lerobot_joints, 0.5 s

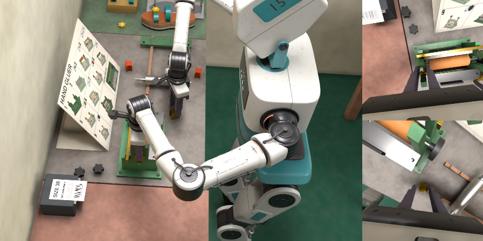R joints 111 30 -128 122 -87 59 64, 352 -130 53, 0 0 -100, 36 -93 0, 44. L joints 87 31 -88 95 -92 90 63, 475 123 112, 0 -1 -100, -3 -100 1, 23. Torso joints 357. Base. Camera 407 1136 1616, -4 -61 -79, -100 -1 5
{"right_j1.pos": 111.0, "right_j2.pos": 30.0, "right_j3.pos": -127.5, "right_j4.pos": 122.0, "right_j5.pos": -87.3, "right_j6.pos": 58.5, "right_j7.pos": 64.0, "right_grip.pos": 35, "left_j1.pos": 87.1, "left_j2.pos": 31.4, "left_j3.pos": -88.0, "left_j4.pos": 95.4, "left_j5.pos": -92.4, "left_j6.pos": 90.4, "left_j7.pos": 62.5, "left_grip.pos": 18, "t1.pos": 356.8, "forward.pos": 0.0, "left.pos": 0.0, "turn_left.pos": 0.0}

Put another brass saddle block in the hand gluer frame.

{"right_j1.pos": 107.7, "right_j2.pos": 29.7, "right_j3.pos": -127.8, "right_j4.pos": 121.1, "right_j5.pos": -90.8, "right_j6.pos": 57.9, "right_j7.pos": 65.4, "right_grip.pos": 35, "left_j1.pos": 87.1, "left_j2.pos": 31.4, "left_j3.pos": -88.0, "left_j4.pos": 95.4, "left_j5.pos": -92.3, "left_j6.pos": 90.4, "left_j7.pos": 62.5, "left_grip.pos": 30, "t1.pos": 356.5, "forward.pos": 0.0, "left.pos": 0.0, "turn_left.pos": 0.0}
